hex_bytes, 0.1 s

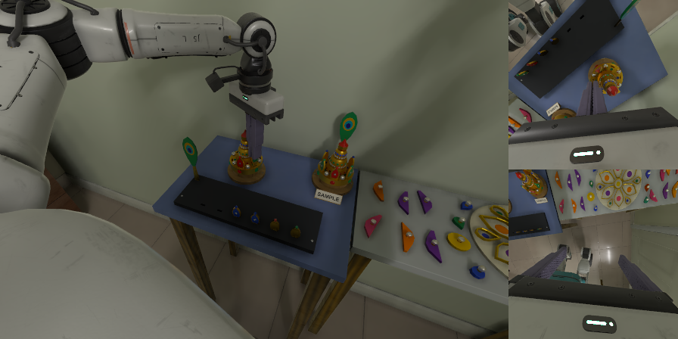R 345 75 70, 0 100 0, 78 0 -62, 128. L 2 358 450, 0 100 0, -61 0 79, 2. Base. Head 38 43. Camera 437, 0 68 73, 100 0 0

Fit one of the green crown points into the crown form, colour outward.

800800800800800800000800800819800800800FF2800800800800800
